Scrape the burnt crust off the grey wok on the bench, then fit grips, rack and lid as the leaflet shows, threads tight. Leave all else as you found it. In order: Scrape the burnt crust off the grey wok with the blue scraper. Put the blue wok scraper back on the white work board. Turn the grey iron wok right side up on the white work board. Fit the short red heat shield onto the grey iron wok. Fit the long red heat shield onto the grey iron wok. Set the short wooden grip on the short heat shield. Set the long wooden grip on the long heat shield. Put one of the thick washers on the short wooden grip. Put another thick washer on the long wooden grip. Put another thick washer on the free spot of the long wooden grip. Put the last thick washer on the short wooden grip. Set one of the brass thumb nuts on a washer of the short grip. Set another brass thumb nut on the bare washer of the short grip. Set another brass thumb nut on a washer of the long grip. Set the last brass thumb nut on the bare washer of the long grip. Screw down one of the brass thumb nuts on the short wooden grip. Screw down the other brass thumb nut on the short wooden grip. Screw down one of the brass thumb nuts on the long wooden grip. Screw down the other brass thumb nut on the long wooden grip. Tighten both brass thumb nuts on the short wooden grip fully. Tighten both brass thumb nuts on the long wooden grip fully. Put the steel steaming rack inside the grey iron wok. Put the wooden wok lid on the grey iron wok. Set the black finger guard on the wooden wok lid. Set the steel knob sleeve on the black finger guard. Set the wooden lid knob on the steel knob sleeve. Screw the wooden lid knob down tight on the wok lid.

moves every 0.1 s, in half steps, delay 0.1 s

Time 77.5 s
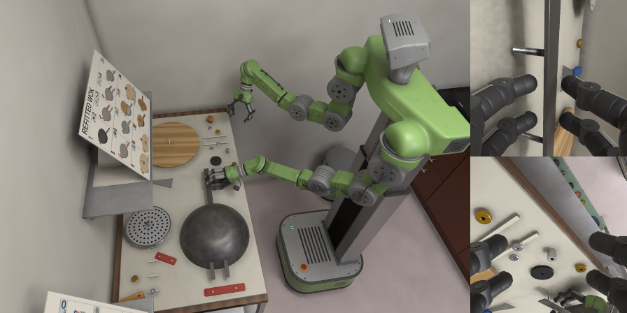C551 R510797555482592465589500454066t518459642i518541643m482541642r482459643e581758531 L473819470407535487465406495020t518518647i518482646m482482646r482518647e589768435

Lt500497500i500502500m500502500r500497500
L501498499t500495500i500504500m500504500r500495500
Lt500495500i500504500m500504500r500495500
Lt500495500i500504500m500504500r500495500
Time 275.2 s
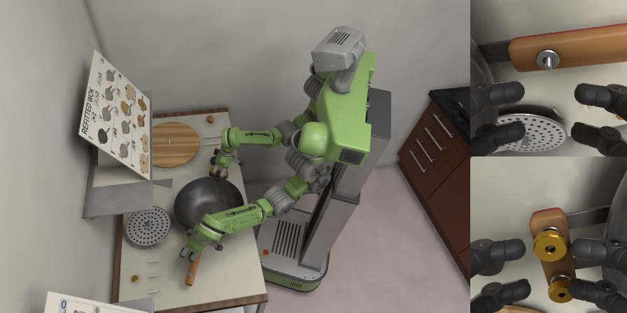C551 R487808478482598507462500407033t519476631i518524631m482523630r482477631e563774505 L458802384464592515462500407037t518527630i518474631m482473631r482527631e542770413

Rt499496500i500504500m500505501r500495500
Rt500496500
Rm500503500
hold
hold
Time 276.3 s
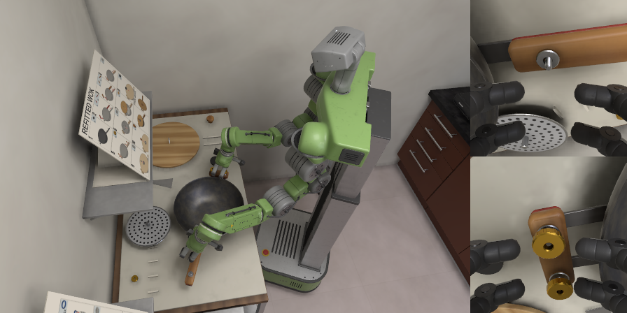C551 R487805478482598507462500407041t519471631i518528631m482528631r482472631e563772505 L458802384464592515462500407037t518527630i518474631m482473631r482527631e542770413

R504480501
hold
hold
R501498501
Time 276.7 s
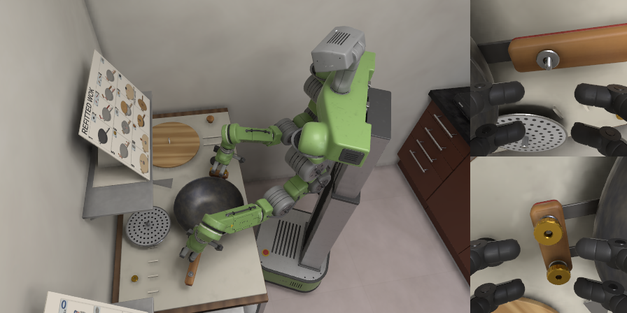C551 R487802478482598507462500407041t519471631i518528631m482528631r482472631e562770505 L458802384464592515462500407037t518527630i518474631m482473631r482527631e542770413

hold
L501498501i500501499m500501499r500499500
L499498501501494499500i500500499m500501500
L494500497504486498500i500500499e494506497
L486502495510474498500i500500501
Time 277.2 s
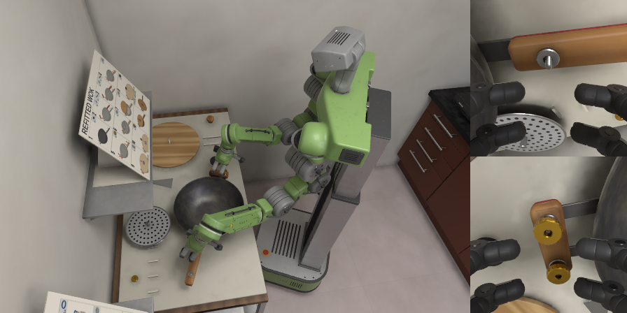C551 R487802478482598507462500407041t519471631i518528631m482528631r482472631e562770505 L457802384464592514465501406036t518527630i518474630m482474631r482526631e542770413

L480504492516462498500i500500501
L471504490518450498500
L467506488520442497500
L463506487523438496500
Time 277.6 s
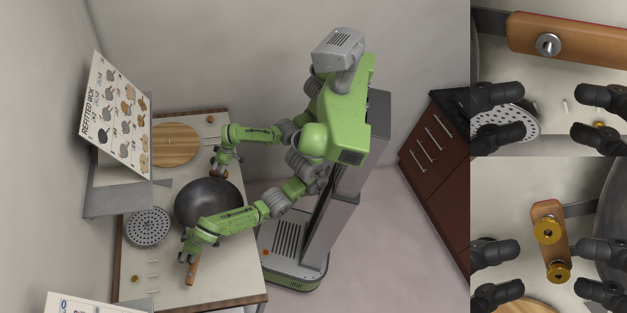C551 R487802478482598507462500407041t519471631i518528631m482528631r482472631e562771505 L452803382462591514493512401036t518526630i518474631m482474631r482526631e539770412

L463506487523438496500
L464506488523438496500
L464504488523436496500
L464506488523436496500
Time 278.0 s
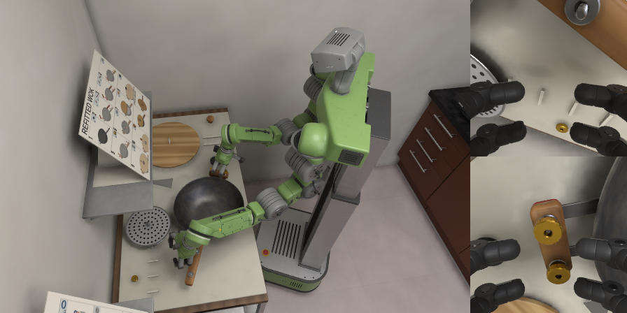C551 R487802478482598507462500407041t519471631i518528631m482528631r482472631e562771505 L443805378459590511542529414036t518526630i518474631m482474631r482526631e534767409

L464506488521438498500
L463506487523438499500
L464504486525438499500
L466506487527438501500
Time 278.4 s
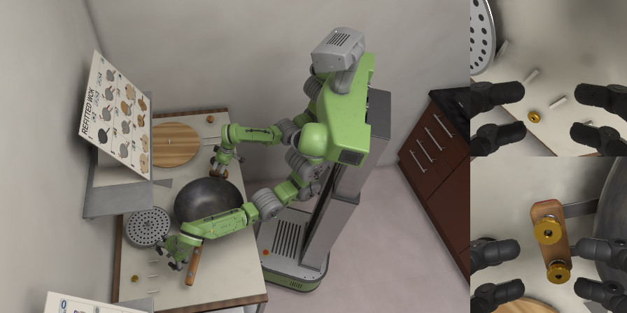C551 R487802478482598507462500407041t519471631i518528631m482528631r482472631e562771505 L435807375457590507574540446036t518526630i518474631m482474631r482526631e529765407

L464506488526438502500
L464506488526440502500
L464504488526440502500
L466506487527440501500
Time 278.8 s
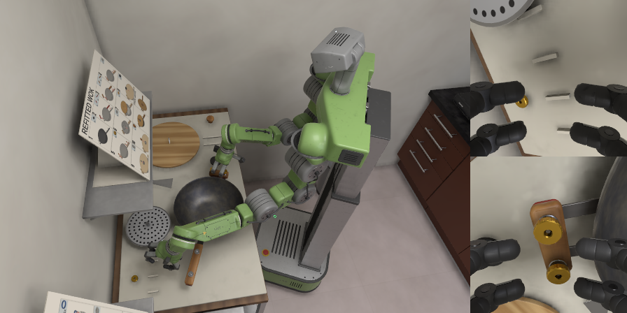C551 R487802478482598507462500407041t519471631i518528631m482528631r482472631e562771505 L427808372454589505588547490036t518526630i518474631m482474631r482526631e524763405

L464506488527438501500
L463506487527438503500
L463506487527440503500
L464504488527440503500
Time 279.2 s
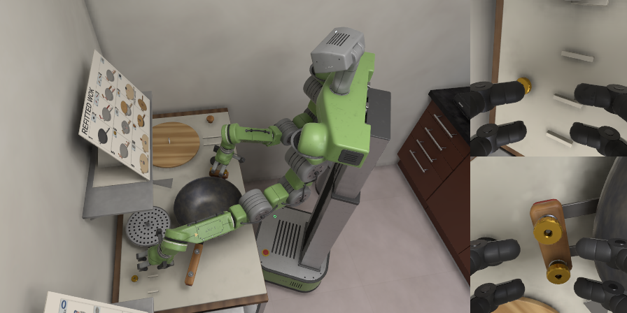C551 R487802478482598507462500407041t519471631i518528631m482528631r482472631e562771505 L420810370452588502583545531036t518526630i518474631m482474631r482526631e519761404

L464504488528440505500
L466506487530440506500
L466506487530442506500
L466504487530442506500
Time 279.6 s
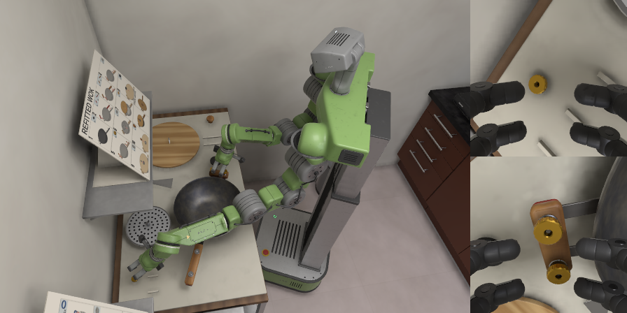C551 R487802478482598507462500407041t519471631i518528631m482528631r482472631e562771505 L411812366449586499557535575036t518526630i518474631m482474631r482526631e512757401

L464504488530442506500
L463504487531440507500
L463506487531440507500
L467506488530444506500
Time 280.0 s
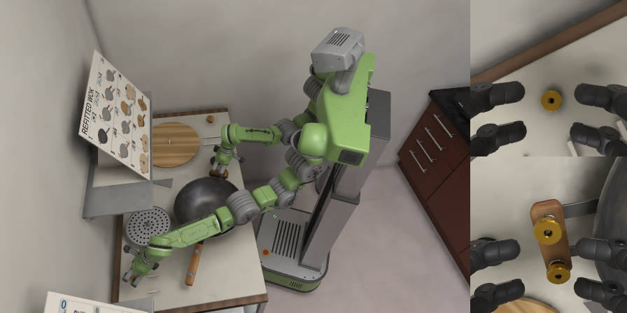C551 R487802478482598507462500407041t519471631i518528631m482528631r482472631e562771505 L403814363447584496519517597036t518526630i518474631m482474631r482526631e506754399

L471506490526450505500
L477506492520460505500
L484506496513472504500
L493504499509484503500
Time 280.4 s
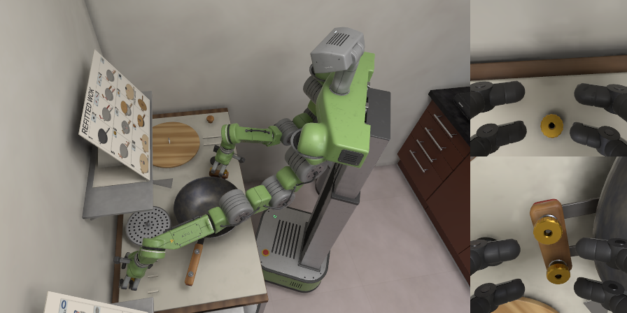C551 R487802478482598507462500407041t519471631i518528631m482528631r482472631e562771505 L397816361446584493489501599036t518526630i518474631m482474631r482526631e501751398

hold
L503500500
hold
hold
